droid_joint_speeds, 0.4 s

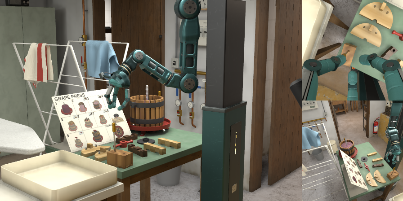R joints -43 -7 131 21 -79 148, 300 258 261, 16 14 -98, -20 -96 -17, 30, tips 0 -23 153, 20 11 153, -21 12 153. Torso joints 842. Base. Camera -900 1703 621, 56 -81 -18, -82 -57 0

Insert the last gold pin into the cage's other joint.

[-0.17, 0.29, -0.48, -0.01, -0.22, 0.20, 0.80, 0.000, 0.000, 0.000, 0.000, 0.000, 0.000, 0.000, 0.000, 0.000, 0.000, 0.000, 0.000, 0.000]
